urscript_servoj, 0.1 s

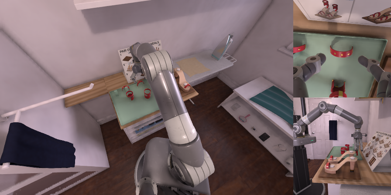R joints -35 49 -11 69 -13 73 58, 662 325 85, 2 -2 -100, 59 -80 3, 73, tips 0 -49 176, 30 122 160, 0 47 178, -30 124 157. Torso joints 813. Camera 11 167 757, 57 9 -82, 15 -99 0
servoj([-0.6165, 0.8603, -0.1939, 1.2022, -0.2229, 1.2812, 1.0061])
rq_move(133)
set_thumb([0.000, -0.049, 0.176])
set_index([0.030, 0.122, 0.160])
set_middle([0.000, 0.047, 0.178])
set_ring([-0.030, 0.124, 0.157])
set_torso([0.813])

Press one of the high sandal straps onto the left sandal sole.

servoj([-0.6135, 0.8839, -0.1906, 1.2033, -0.2099, 1.2510, 1.0155])
rq_move(131)
set_index([0.030, 0.125, 0.156])
set_middle([0.000, 0.048, 0.178])
